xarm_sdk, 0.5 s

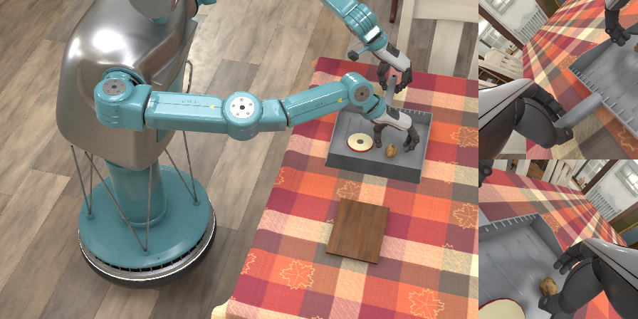R 783 -15 39, 2 0 -100, 99 16 2, 53, tips 15 12 125, 22 80 125, 4 80 126. L 750 186 55, 2 0 -100, -100 0 -2, 17, tips 15 -26 125, 21 -58 126, 4 -59 126. Camera 838 -1346 1368, -23 65 -73, 96 29 -5
right.set_servo_cartesian([782.6, -15.3, 39.2, 178.8, 0.3, 99.4])
right.set_gripper_position(468)
right.move_thumb(15.2, 12.0, 124.6)
right.move_index(21.5, 79.6, 125.2)
right.move_middle(4.4, 80.1, 125.7)
left.set_servo_cartesian([750.0, 186.3, 55.3, -179.0, 0.0, -90.0])
left.set_gripper_position(151)
left.move_thumb(14.9, -26.3, 124.6)
left.move_index(20.8, -58.0, 125.5)
left.move_middle(3.7, -58.7, 125.8)

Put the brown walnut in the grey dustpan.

right.set_servo_cartesian([778.8, -34.6, 101.2, 179.1, 0.0, 99.4])
right.set_gripper_position(482)
right.move_thumb(15.2, 11.8, 124.6)
right.move_index(21.5, 81.0, 125.2)
right.move_middle(4.5, 81.4, 125.6)
left.set_servo_cartesian([750.1, 186.1, 55.1, -179.0, 0.0, -90.0])
left.set_gripper_position(19)
left.move_thumb(16.2, -42.1, 120.7)
left.move_index(20.4, -48.8, 122.5)
left.move_middle(4.3, -52.6, 123.3)
